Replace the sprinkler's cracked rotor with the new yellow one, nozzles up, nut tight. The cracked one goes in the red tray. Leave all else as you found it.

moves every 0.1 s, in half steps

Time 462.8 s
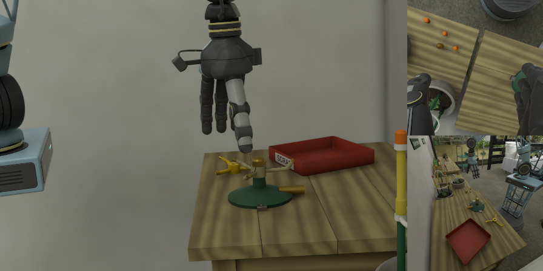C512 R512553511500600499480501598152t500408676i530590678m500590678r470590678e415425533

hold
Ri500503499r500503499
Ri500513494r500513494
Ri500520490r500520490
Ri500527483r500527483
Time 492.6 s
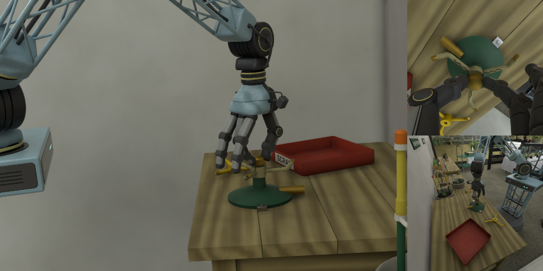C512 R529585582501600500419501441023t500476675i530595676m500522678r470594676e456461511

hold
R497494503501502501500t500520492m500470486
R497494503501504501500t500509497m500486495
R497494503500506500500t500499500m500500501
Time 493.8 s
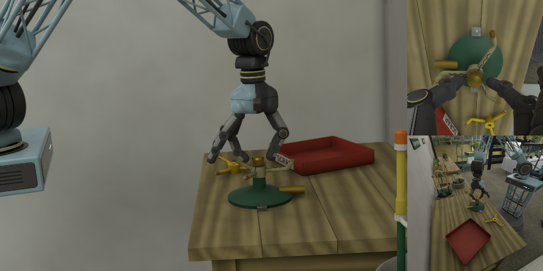C512 R529584582500600500401500515040t500467676i530613666m500530678r470612666e454453520

R500500500500596500500i500512491r500514490
R499500501499596501500i500508494r500508493
R500498500499596501500i500505496r500505496
R501498499500596500500i500502498r500503497
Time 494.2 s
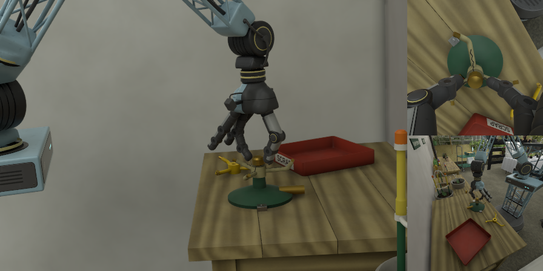C512 R529584583500600499436501577040t500467676i530623658m500530678r470624658e451446531

R500500500500596500500e492482541
R500500500499596501500i500503497
R500500500499596501500
R500498500500596500500
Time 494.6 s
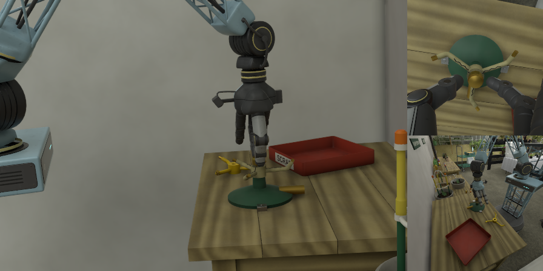C512 R529584583500600499494501600040t500467676i530621660m500530678r470624657e450442541

R499500499500596500500i500505496
R500500500500596500500
R500500500499596501500i500502498
R500500500499596501500e496492534
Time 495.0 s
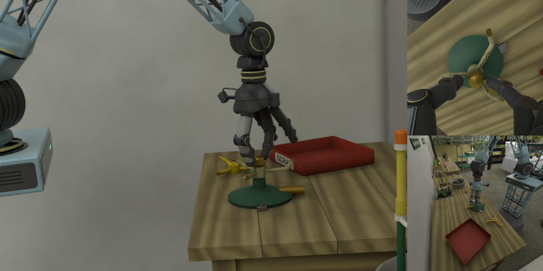C512 R529584583499600499568501573040t500467676i530625657m500530678r470624657e448439550

R500498500500596500500
R499500499500596500500
R500500500500596500500
R500500500499594501500
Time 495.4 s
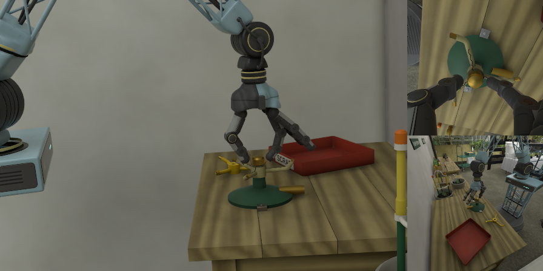C512 R529584583500600500600500509040t500467676i530624657m500530678r470624657e447437558

R499498499499594501500
R500500500500596500500
R500500500500596500500
R500502500499596501500
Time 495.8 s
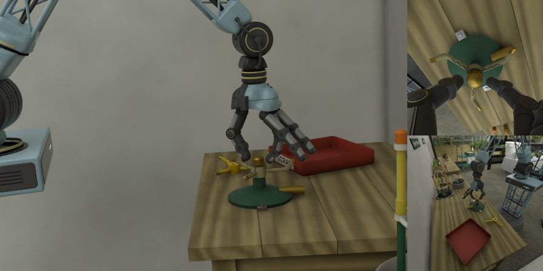C512 R529584582499600501581501442040t500467676i530624657m500530678r470624657e446436566

R499500501499596501500e496498534
R500500500499596499500
R500500497499596499500
R500502500500596500500
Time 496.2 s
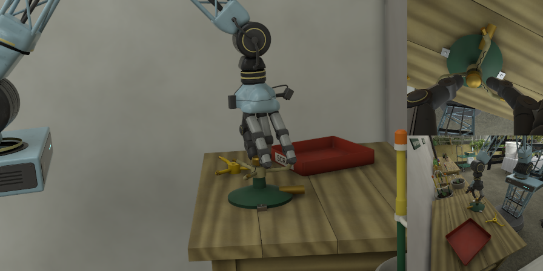C512 R529584582500600501522501402040t500467676i530624657m500530678r470624657e445436574

R499502501499596501500
R500500500499596501500
R500500500500596500500
R500500500500596500500e498502532
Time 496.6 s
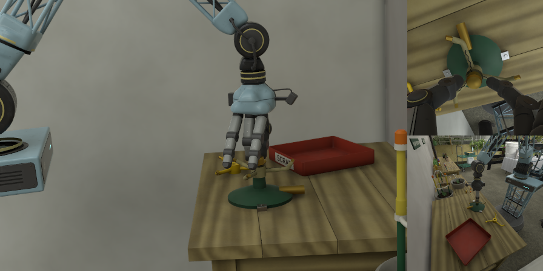C512 R529584583500600501460501408040t500467676i530624657m500530678r470624657e444437582

R499502499497594500500
R500502500497594500500
R499500501500596500500
R500500500500596500500
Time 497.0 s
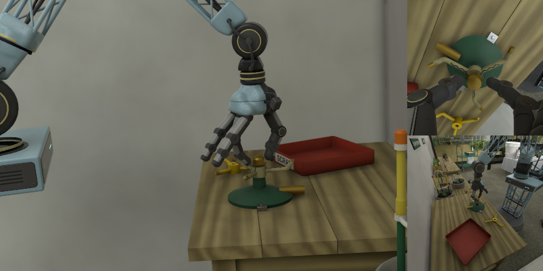C512 R529584583501600501410501457040t500467676i530624657m500530678r470624657e443438590

R500500497500574500500
R500500500499536501500
hold
R500500500
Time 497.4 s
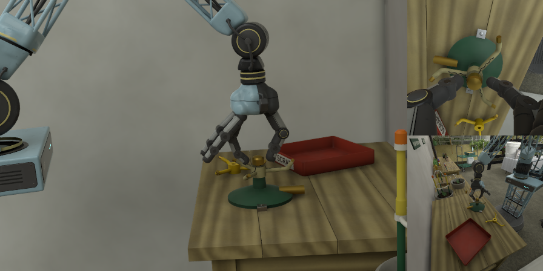C512 R529584583500600500400500490040t500467676i530624657m500530678r470624657e443439595

hold
Rt500503500m500497500
R500500500500498500500t500506500m500493500
R499498501500496500500t500509500m500495500
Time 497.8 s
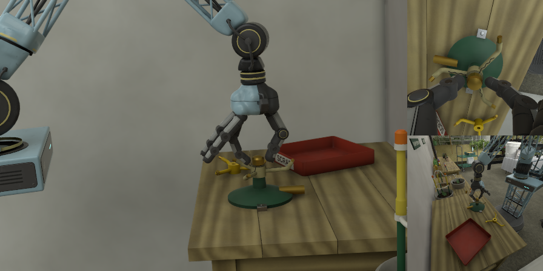C512 R529584583500600500401500489032t500471676i530624657m500526678r470624657e443439595

R500498503500496500500t500504500m500495500
R500500503500494500500t500504500m500495500
R500500500500492500500t500502499m500497499
R500500500500470500500t500510497i500495504m500485495r500498503e499494479
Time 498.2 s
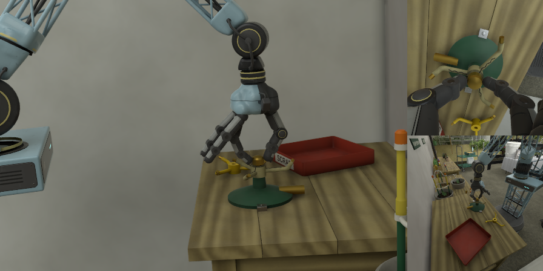C512 R529584583500600500402500483027t500474676i530624657m500523678r470624657e443439595

R500500500501436499500t500518493i500493506m500473488r500495504
R499500499501412499500t500522491i500492506m500468485r500493506
R499500499500404500500i500492506r500492506
R500500500500404500500t500522492i500492506m500468485r500492506
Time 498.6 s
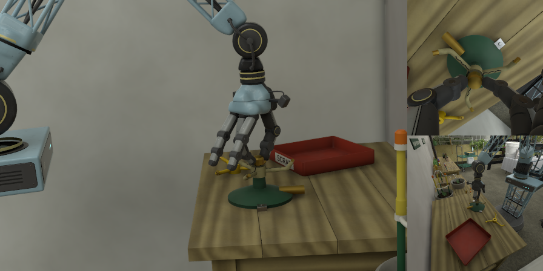C512 R529584583501600500432501427023t500476675i530615665m500521677r470616663e444437587

R500500500500404500500i500492505r500492506
R499500499500404500500i500492505r500492505
R499500499501404501500i500492505r500492505
R499500499501404501500i500492505r500492505
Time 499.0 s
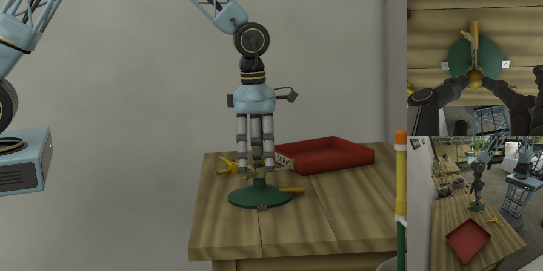C512 R529584583500600501497501400022t500476675i530605671m500521677r470607670e444436579

R497500500500404500500i500492505r500492505
R497500500500404500500i500493504r500492504
R499500499500404500500r500493504e507502458
R499500499500406500500i500498501r500494503
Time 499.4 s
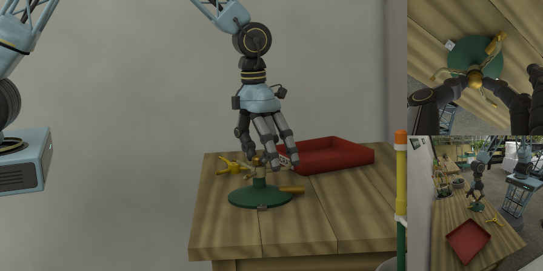C512 R529584583500600500564500423022t500476675i530597676m500522677r470598675e446436571

R499500499500406500500
R499502499501404501500
R499500499501404501500
R499500499500404500500
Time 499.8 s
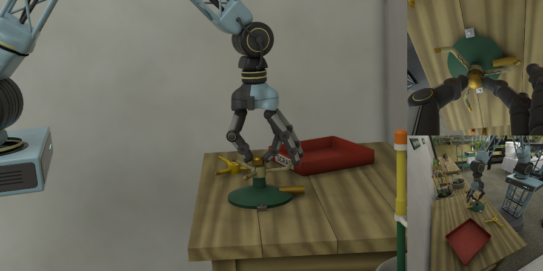C512 R529584583499600500597501474022t500476675i530597676m500522677r470595676e447437563

R499500499500404500500
R499500499501404499500
R499500499501404499500
R499500499500404500500e507510455
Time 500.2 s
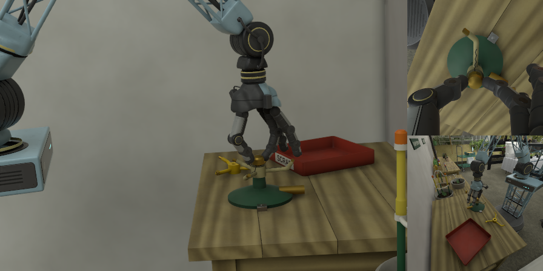C512 R529584583500600500590500545022t500476675i530597676m500522677r470595676e448438555

R499502499500404500500
R499500499500404500500
R499500499500404500500
R499502499500404500500
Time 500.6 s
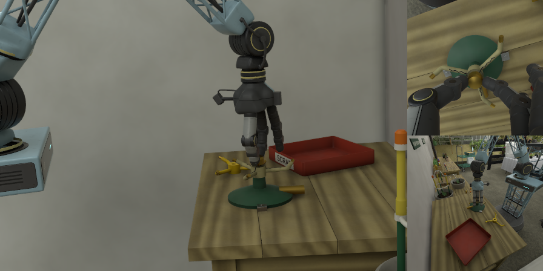C512 R529584583500600499529501596022t500477675i530597676m500522677r470595676e449440546

R499500499503404500500
R499500499503404500500
R499500499500404500500
R499500499499404499500e509522451
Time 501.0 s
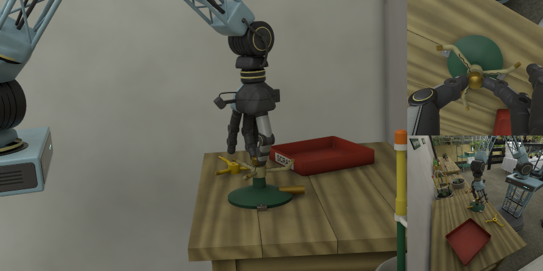C512 R529584583500600499459501591022t500477675i530597676m500522677r470595676e450443537

R499500499500404500500
R499500499503406500500
R500500500501406499500
R499500499500404500500
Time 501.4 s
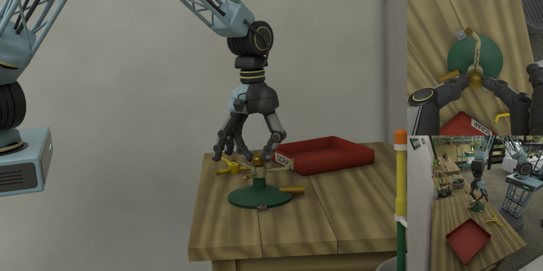C512 R529584583501600500414501550022t500477675i530597676m500522677r470595676e452449526

R499502499500404500500
R500502500500404500500
R499502499501404499500
R499502499501406499500
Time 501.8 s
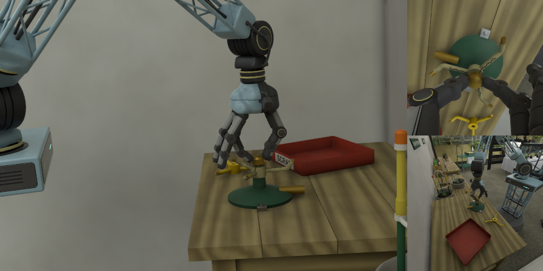C512 R529584583501600500402501481021t500477675i530597676m500521677r470595676e454455516

R499500499500414500500e511540454
R500498500500444500500
R500496500500476500500
hold
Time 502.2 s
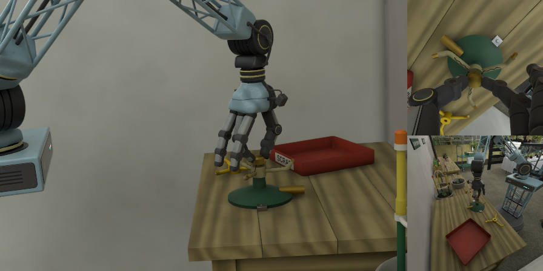C512 R529583583501600500419501441020t500477675i530597676m500520677r470595676e456461510

Rt500518493i500499500m500473488r500499500
Rt500517493m500475489
Ri500499500
Rt500515494i500498501m500478491
R500502500t500511496m500484494
R500504500t500508497m500488496
R500506500t500507498m500490497
R500508500t500506498m500491497
R500510500t500505499m500492498
Rt500504499m500493498r500501500
Ri500500499m500494499
Rt500503499i500502499m500495499r500502499
Ri500504498r500503499
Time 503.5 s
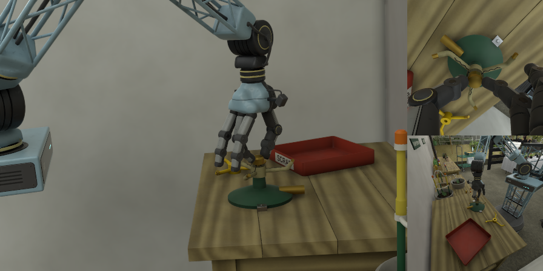C512 R529584583501600500419501441022t500476675i530595676m500521677r470595676e456461510

Ri500505498m500496499r500504498
Rt500502499i500503499m500497499
R500510500500502500500t500501500i500499500m500499500r500499500
R499508499500504500500t500499500i500497501m500500501r500497501
R499508499500504500500i500497501
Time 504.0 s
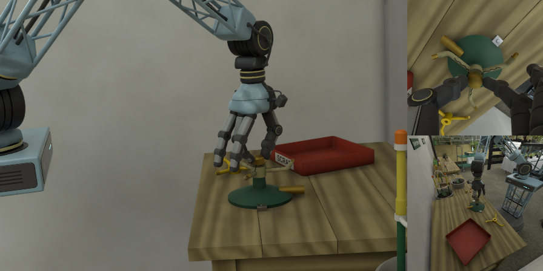C512 R529584583501600500418501442025t500475675i530596675m500523678r470597675e456461510

R499506499500504500500t500499500m500500499
R500504500500506500500t500499500m500500499
R500502500500514500500t500498500m500502499
R497502500500542503500t500494500i500509495m500506500r500509496
